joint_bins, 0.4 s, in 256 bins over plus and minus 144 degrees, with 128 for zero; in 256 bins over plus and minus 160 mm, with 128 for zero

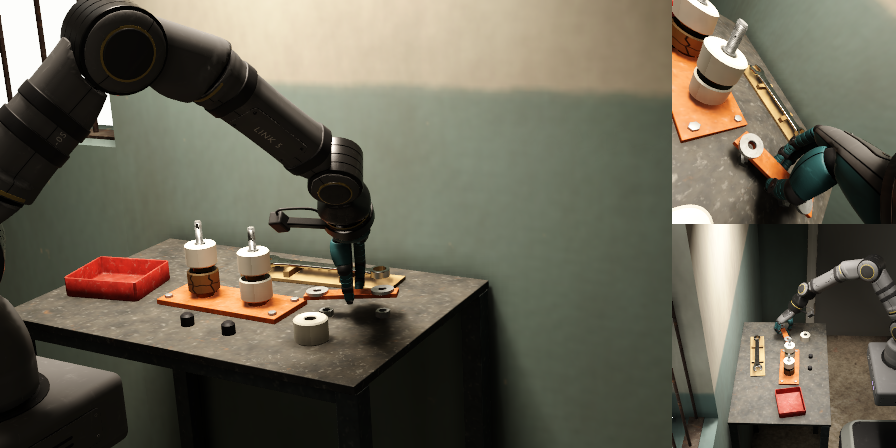R joints 44 37 16 96 40 30 -84, 529 -178 835, 0 0 -100, 94 33 0, 17, tips 13 24 104, 20 54 106, 6 54 105. Torso joints 493. Base. Camera -609 -860 1319, 82 50 -28, 51 -86 -6

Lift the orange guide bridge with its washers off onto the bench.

129 130 129 128 128 127 127 8 128 128 128 128 128 128 128 128 128 128 128 128 128
